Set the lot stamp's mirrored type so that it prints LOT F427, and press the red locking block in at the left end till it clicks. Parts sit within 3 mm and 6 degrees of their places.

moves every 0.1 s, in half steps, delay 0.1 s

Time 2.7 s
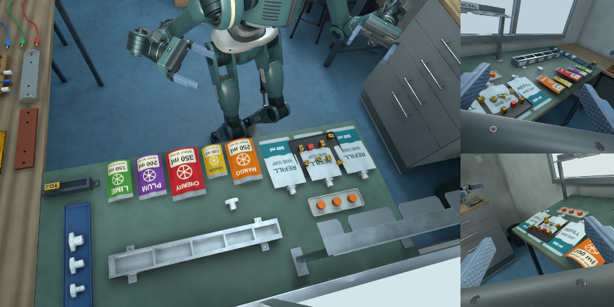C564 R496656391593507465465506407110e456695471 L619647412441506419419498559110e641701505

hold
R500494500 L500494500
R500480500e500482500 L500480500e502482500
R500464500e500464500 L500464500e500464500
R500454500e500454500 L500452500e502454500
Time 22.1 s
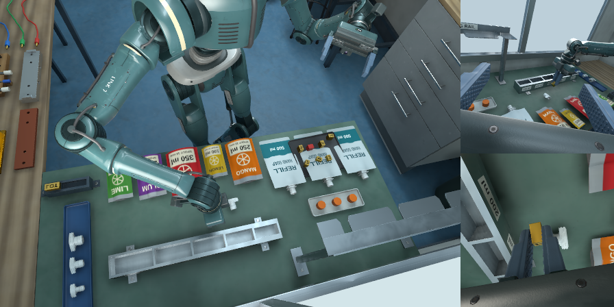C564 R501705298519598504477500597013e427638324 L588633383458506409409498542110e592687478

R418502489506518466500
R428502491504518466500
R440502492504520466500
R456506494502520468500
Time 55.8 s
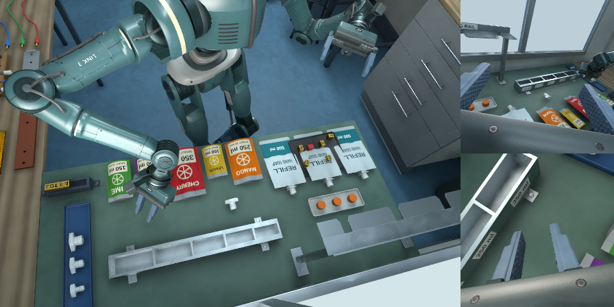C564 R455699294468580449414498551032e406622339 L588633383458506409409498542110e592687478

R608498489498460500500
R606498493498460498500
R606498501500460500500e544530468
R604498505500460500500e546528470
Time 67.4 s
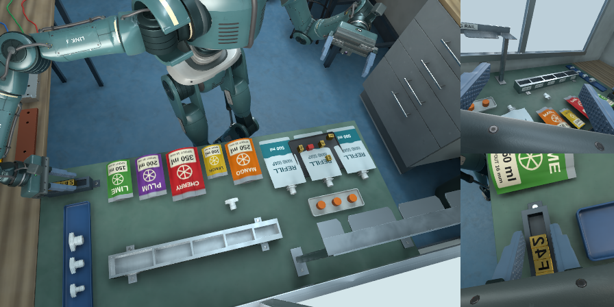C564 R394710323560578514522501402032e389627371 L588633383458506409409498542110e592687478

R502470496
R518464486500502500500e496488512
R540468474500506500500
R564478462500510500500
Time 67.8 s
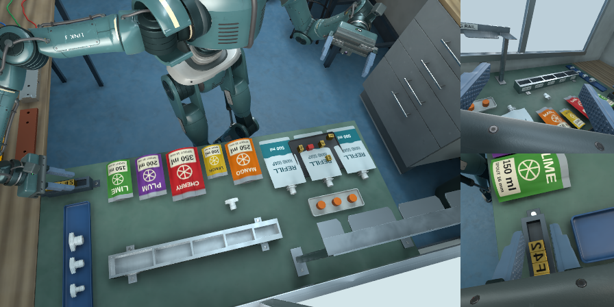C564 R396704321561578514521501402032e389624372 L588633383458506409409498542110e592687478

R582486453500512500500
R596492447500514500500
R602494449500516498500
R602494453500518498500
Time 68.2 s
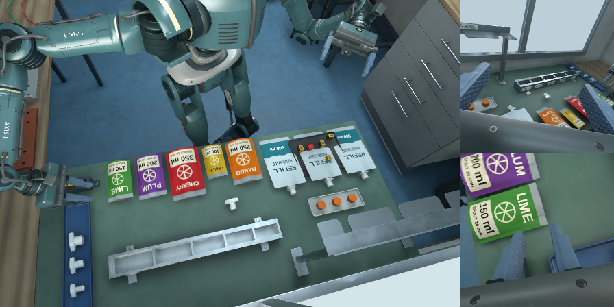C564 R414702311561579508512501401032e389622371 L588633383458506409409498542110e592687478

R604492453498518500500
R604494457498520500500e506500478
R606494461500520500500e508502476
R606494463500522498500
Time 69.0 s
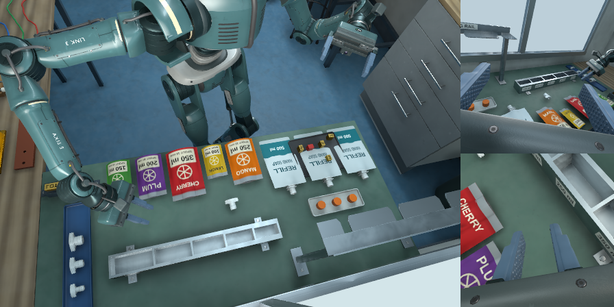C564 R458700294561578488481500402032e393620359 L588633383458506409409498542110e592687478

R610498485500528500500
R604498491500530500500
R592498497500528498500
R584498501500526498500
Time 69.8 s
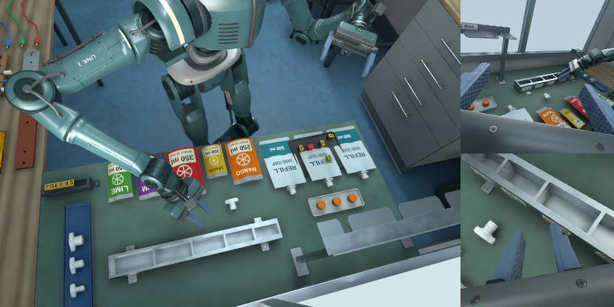C564 R498699293553578467448500415032e406623339 L588633383458506409409498542110e592687478

R600500519500536498500
R604500525498540500500e596544433
R602500531498540500500e614542435
R598502537500540498500
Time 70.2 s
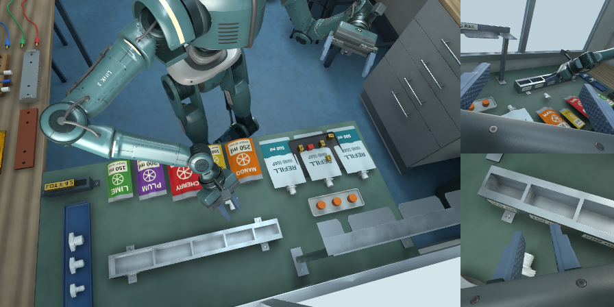C564 R519700297543578455428499430032e422631326 L588633383458506409409498542110e592687478

R594504541500540498500
R592504547500540500500
R590504551500540500500
R586506555500540500500
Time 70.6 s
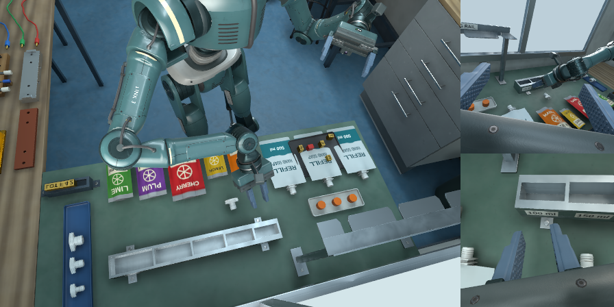C564 R539700306529578444412499453032e449641317 L588633383458506409409498542110e592687478

R584506559500540500500e646538515
R580506563500538500500e646516525
R580506567500538500500e648492533
R576510569500538500500e644478543
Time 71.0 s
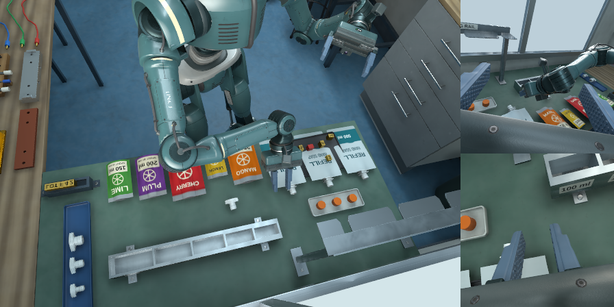C564 R556702318511577437402499480032e480649319 L588633383458507409409498542110e592687478

R572514569500536500500e634472553
R564520564500532500500e616478561
R552522554500528500500e590484559
R532516534500518500500e558490542
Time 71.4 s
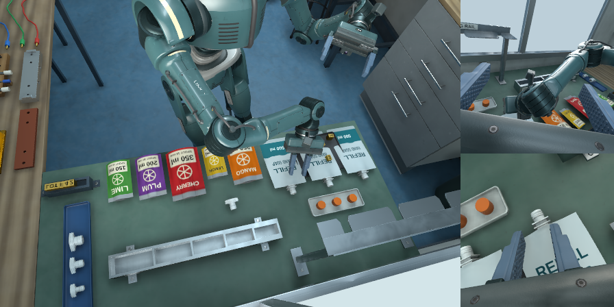C564 R571705331495576436400498506032e507644330 L588633383458506409409498542110e592687478

R516508518500508498500e528492520
R506504506e510494506
hold
hold
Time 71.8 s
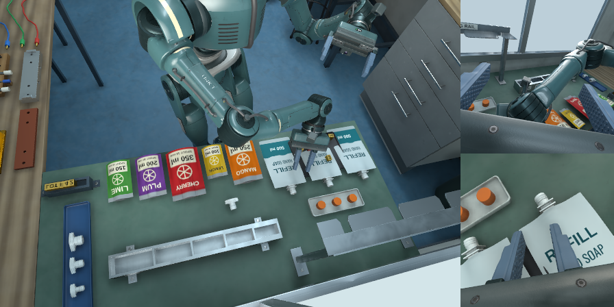C564 R574707334491576436401499512032e516642336 L588633383458506409409498542110e592687478

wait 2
B499504503
B497511508
B495518514
B494524519
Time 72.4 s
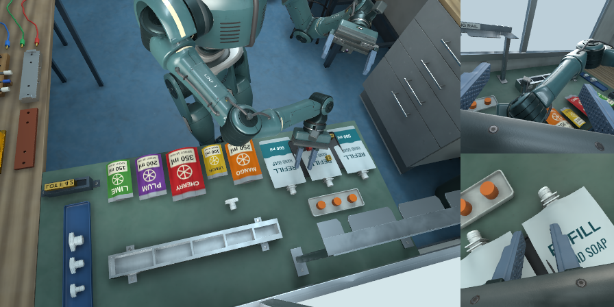C564 R577707337493576436401499510032e517642338 L590633386460507409409498540110e593687481

B493529523
B492532526
B491534527
B491534528
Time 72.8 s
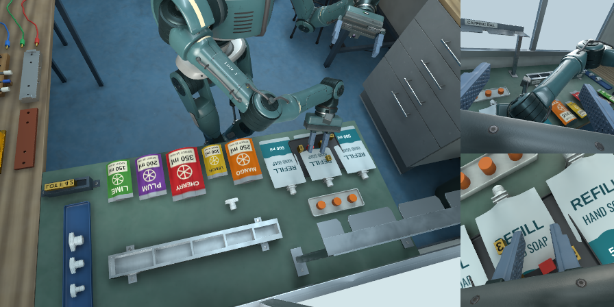C564 R591707353497576435400499503032e531642349 L601633403466506406406498534110e597687496

B491534527
B492530524
B493526521
B495520516
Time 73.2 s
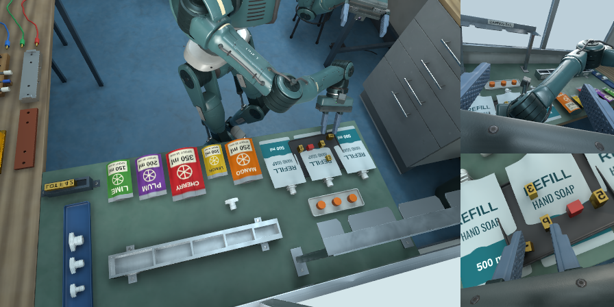C564 R605707372502576435400499496032e546642363 L611633423473506404404498527110e600687516

B496514511
B498507505
hold
hold
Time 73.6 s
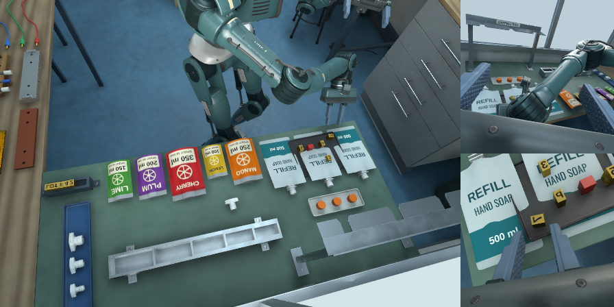C564 R610707380504576435400499493032e552642371 L615633430476506403403498524110e601687525

hold
hold
R501504496
R500512488500502500500
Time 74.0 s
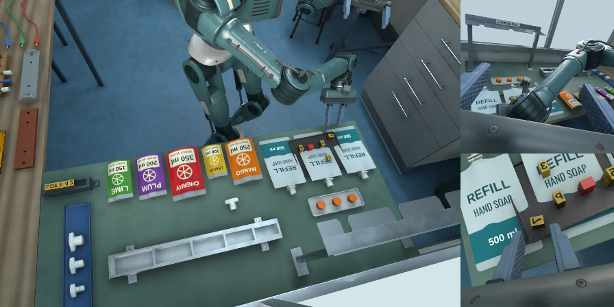C564 R610707379504576435400499493032e552642370 L614633430476506403403498524110e601687524

R500522480
R503528476
R503528476
R502524480
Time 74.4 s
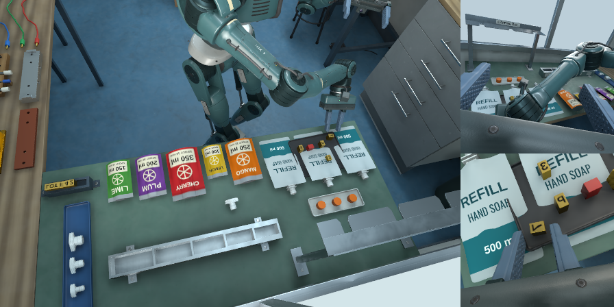C564 R610712375503576435400499494032e551644370 L614633430476506403403498524110e601687524

R501516486
R500510492
hold
hold
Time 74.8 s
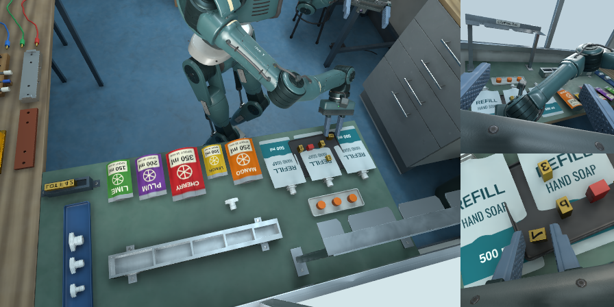C564 R610715372503576435400499494032e550645370 L614633430476506403403498524110e601687524

R500500500500500500468
hold
hold
hold
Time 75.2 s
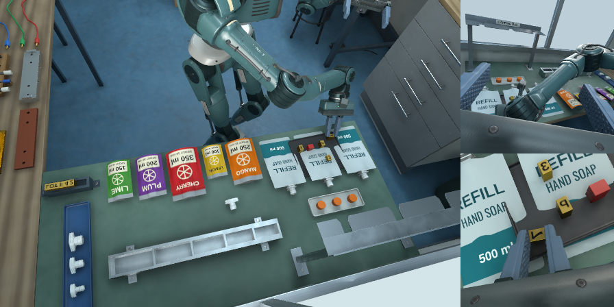C564 R610715372503576435400499494020e550646369 L614633430476506403403498524110e601687524

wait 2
R500492500
R500480500
R496458497500502500500
R487444491
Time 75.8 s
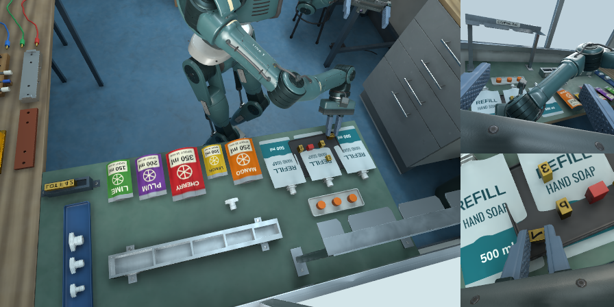C564 R610713372503576435400499494019e550645369 L614633430476506403403498524110e601687524

R468442475500508500500
R447452459500512502500
R425468445500516500500e454458442
R411482436500518500500e441460437
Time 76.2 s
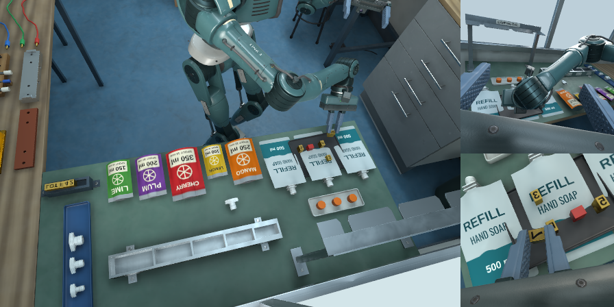C564 R604702368500576435400499499019e545639361 L614633430476506403403498524110e601687524

R403490434500520500500
R399494435500522502500
R398494437500522502500
R398492439500522500500
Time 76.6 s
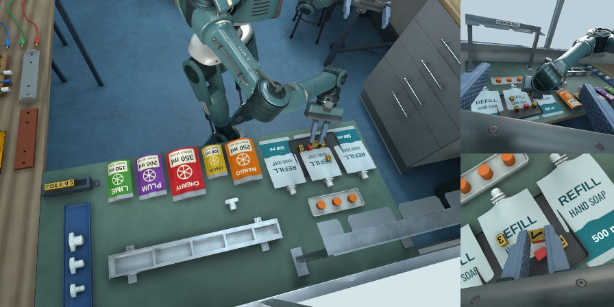C564 R584699355491577436401499513019e531633349 L614633430476506403403498524110e601687524

R397492443500520500500
R397494445500520500500e408484468
R394496447500522502500
R394496449500522500500
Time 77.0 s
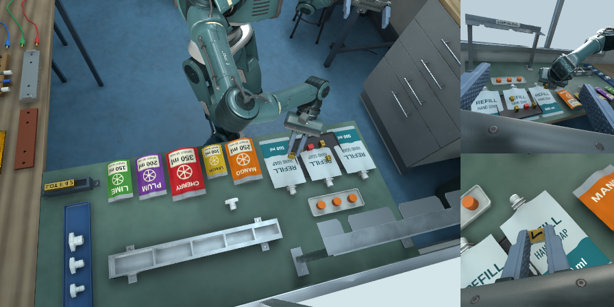C564 R562698343482577439404499527019e511631340 L614633430476506403403498524110e601687524

R391496452500522500500
R390496456500522500500
R390498458500522500500
R390498460498522500500
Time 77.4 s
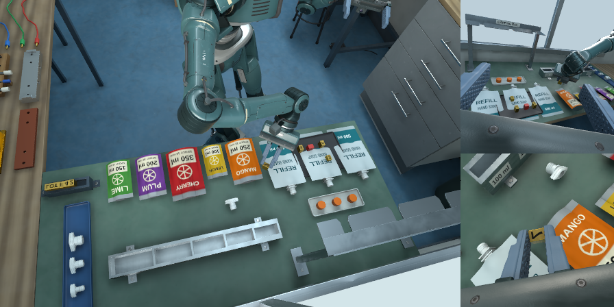C564 R539697333472577443409499542019e489629337 L614633430476506403403498524110e601687524

R389498464498520500500e401482517
R388498468498520500500
R388498470500522500500
R385500471500522500500
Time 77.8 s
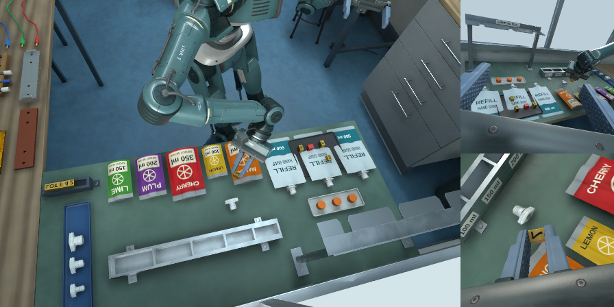C564 R516696326465577447417500556019e467626341 L614633430476506403403498524110e601687524

R385500475498522498500
R384500479498522498500
R385502482498522500500
R385502484496522499500
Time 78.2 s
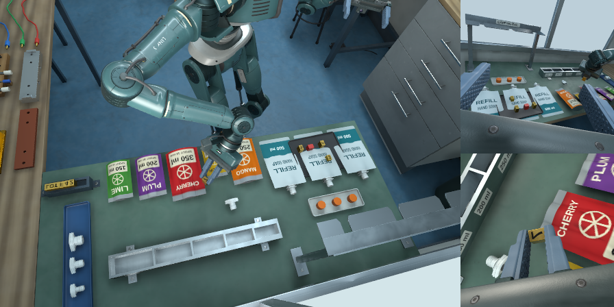C564 R492696321458578453427501568019e446624351 L614633430476506403403498524110e601687524

R384502488496520499500
R382502491496520497500
R383504493496520497500
R385504496496522497500
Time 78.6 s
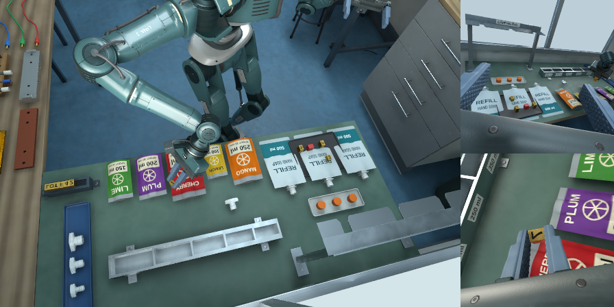C564 R467697318452577458438504579019e431621365 L614633430476506403403498524110e601687524

R384504500496522497500
R384506502496520499500e463488564
R385506506496520499500e470496561
R386506508496520497500
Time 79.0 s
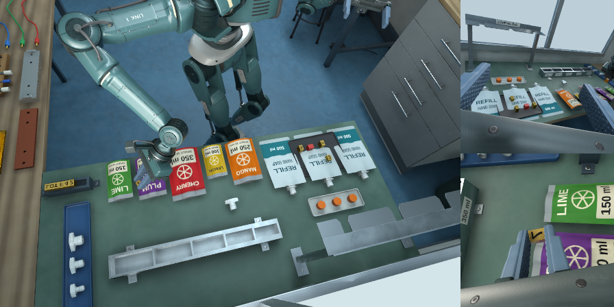C564 R443698318447577464451507587019e422618379 L614633430476506403403498524110e601687524

R386506510494520497500
R384508512494520499500
R385510516494520499500
R391508517494520499500e488498538
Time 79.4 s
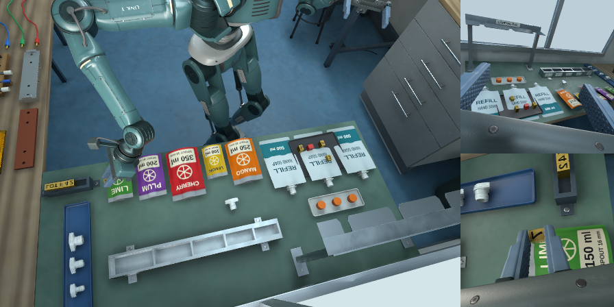C564 R418699320444577469465511593019e418616390 L614633430476506403403498524110e601687524

R407510516494516499500e489508535
R428514512496512499500e494508521 Le498500500
R458518508498508500500
R481516504
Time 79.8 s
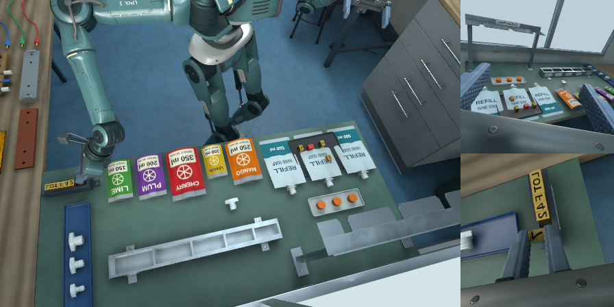C564 R399702324441576473476515596019e416617397 L614633430476506403403498524110e600686525

R496512501
R500508500
hold
hold
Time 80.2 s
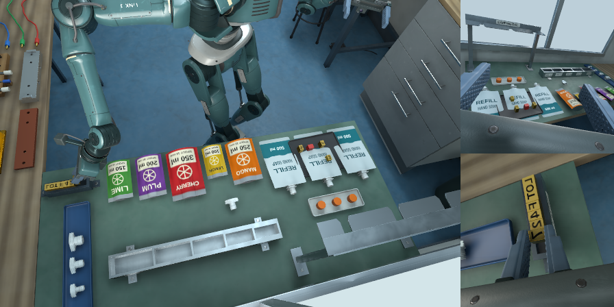C564 R396705324440576474477515596019e416618396 L614633430476506403403498524110e601687524

hold
R498504498
R496508497498500500500
R496508499
R498506500
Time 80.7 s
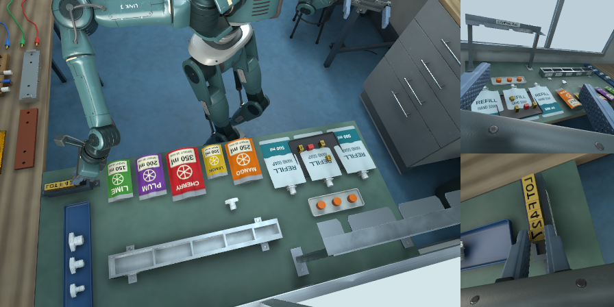C564 R396706324441576474477516596019e416618396 L614633430476506403403498524110e601687524

R500506502
R500506502
R500504502504498501500
R500504500508500502500
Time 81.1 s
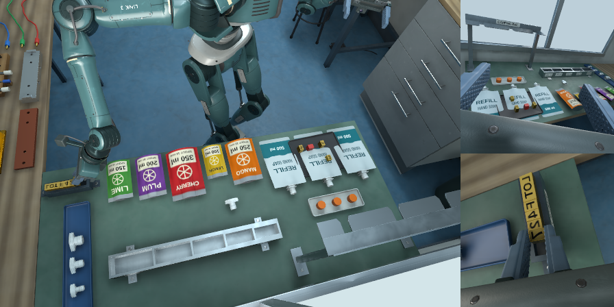C564 R395707324441576474477516596019e416619396 L614633430476506403403498524110e601687524

R500506498514500503500
R499508496517500505500
R497508495517500505500
R496508497516500503500
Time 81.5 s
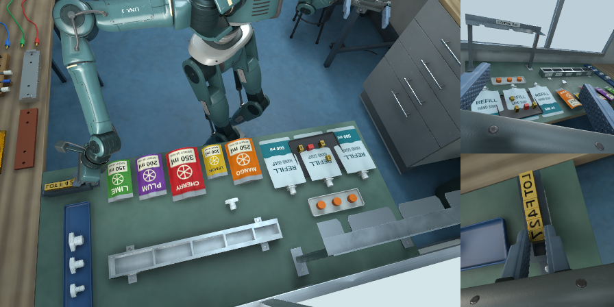C564 R395708323438577481477505597019e417619391 L614633430476506403403498524110e601687524

R498508498510500502500
R498506498506500501500
R498504500
hold
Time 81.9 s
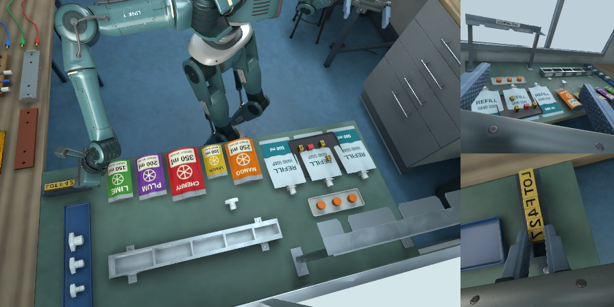C564 R395709323437577487477498597019e419619386 L615633430476506403403498524110e601687524

hold
R498504500500500500512
hold
hold
hold
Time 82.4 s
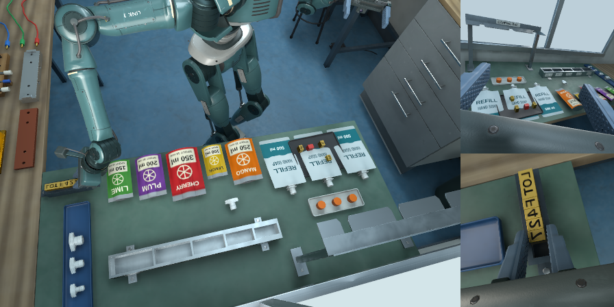C564 R395710323437577487477498597029e419619386 L614633430476506403403498524110e601687524

R502498500
R502494500
R504484501
R512468500
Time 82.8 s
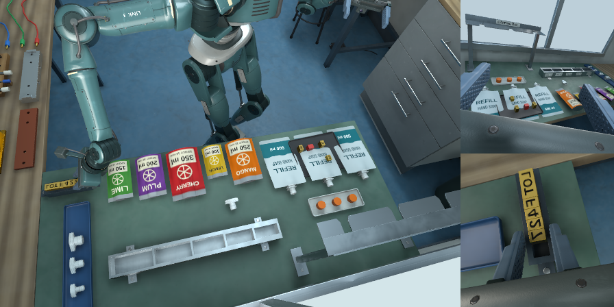C564 R395709323437577486477498597031e419619386 L614633430476506403403498524110e601687524

R531462500500498500500
R555468499500494500500
R582478498500490500500e500498500
R602486498500488500500
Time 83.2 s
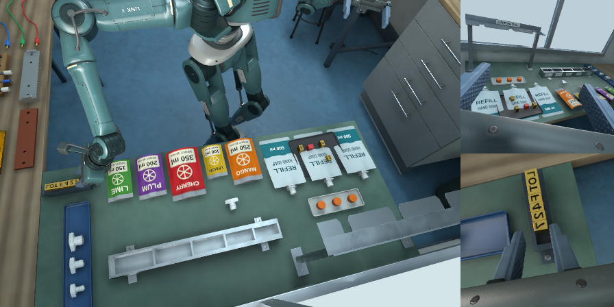C564 R401703323438577485475498597031e419616388 L614633430476506403403498524110e601687524

R612490500500488500500
R616492502500486500500
R618492503500484500500
R617492505500484500500e518514459
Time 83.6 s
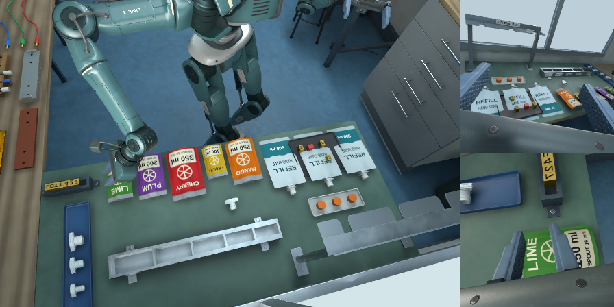C564 R424700323440577479466499594031e420616384 L614633430476506403403498524110e601687524

R615494506500482500500
R614496510500482500500
R616496512502480500500
R616496512502480500500
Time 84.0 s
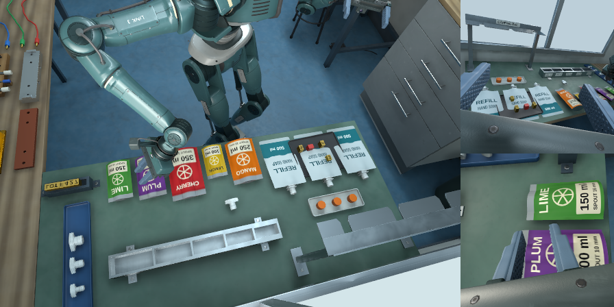C564 R448699324443577472454499589031e425619374 L614633430476506403403498524110e601687524

R615496516500478500500
R615498518500478500500
R616498521500476500500
R616498521500474498500
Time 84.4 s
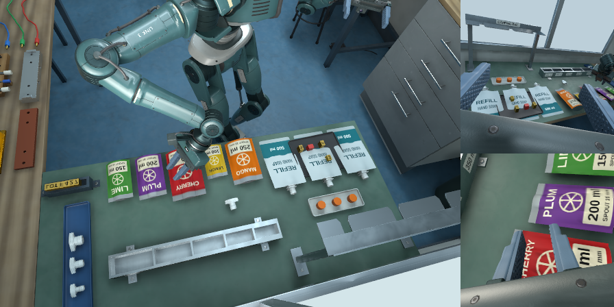C564 R472698327447577463441498581031e436622360 L614633430476506403403498524110e601687524

R615500525500472498500
R613500526500472500500
R615500529500472500500e598514446
R614502531500472500500
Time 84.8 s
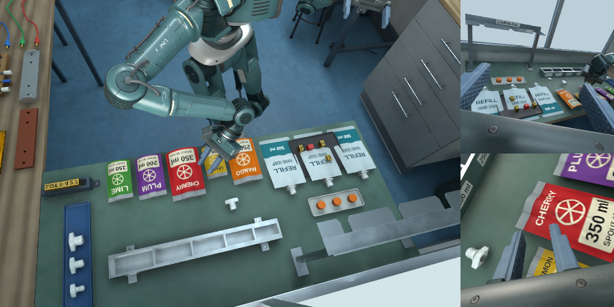C564 R497698332456577454426498568031e453626347 L614633430476506403403498524110e601687524

R614502532500470500500
R612502534502468500500
R613504536502466500500
R612504540500466500500e608514489
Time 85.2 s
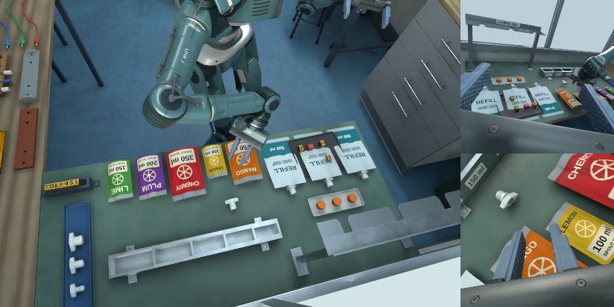C564 R520698338467577446413498550031e475629339 L614633430476506403403498524110e601687524

R612506542500466498500e607510496
R612506542500464498500e601508504
R611506546500462500500e600512511
R611506548500462500500e595508516
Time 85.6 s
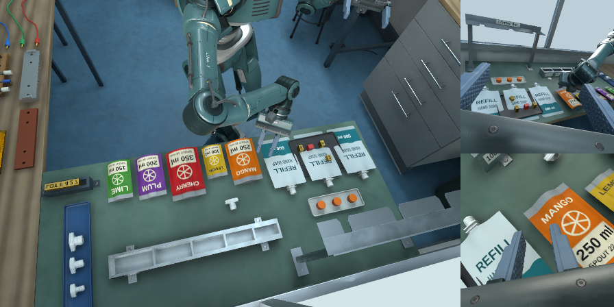C564 R544700347482577439404498527031e498632338 L614633430476506403403498524110e601687524

R608508550500462498500
R606510551500460498500
R604516551500460500500
R603522547500460500500
